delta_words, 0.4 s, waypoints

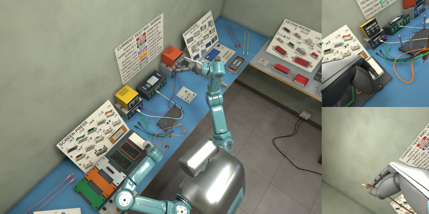R 64 757 682, -73 -24 -64, -67 3 74, 1, tips 17 35 124, 16 57 126, 6 45 62. L -72 1377 540, 15 98 14, 68 0 -73, 11, tips 15 -28 124, 15 -66 125, 6 -44 74. Base. Camera 1474, -1 85 53, 100 1 0

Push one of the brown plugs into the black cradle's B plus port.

R left 44 down 3 near 29 tipnear 4 ccw 14 tipleft 5 close 1t501507498i501492498m500500500 L right 0 tipaway 0 open 1t500501500i500500500m500501500 B500501500
